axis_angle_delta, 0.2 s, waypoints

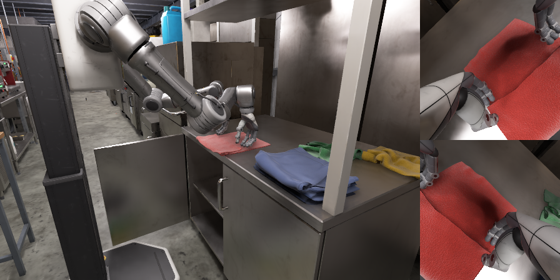R 621 -97 900, -51 -5 -86, 85 9 -51, 27, tips 15 29 134, 25 72 135, 7 72 135, -11 73 131. L 612 135 900, -51 6 -86, -85 9 51, 27, tips 15 -29 134, 25 -73 135, 6 -72 135, -11 -73 131. Base. Camera 15 -986 1280, 42 85 -32, 89 -45 -2

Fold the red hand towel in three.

right position: 0.7 0.1 0.2; rotation: 0.12 -0.99 -0.01 0.6; gripper: 2.7; thumb: 0.0 0.0 0.0; index: 0.0 0.0 0.0; middle: 0.0 0.0 0.0; ring: 0.0 -0.1 0.0
left position: 0.7 0.0 0.2; rotation: 0.00 -0.99 0.11 0.6; thumb: 0.0 0.0 0.0; index: 0.0 0.0 0.0; middle: 0.0 0.0 0.0; ring: 0.0 0.0 0.0
base: 0.0 0.0 0.0
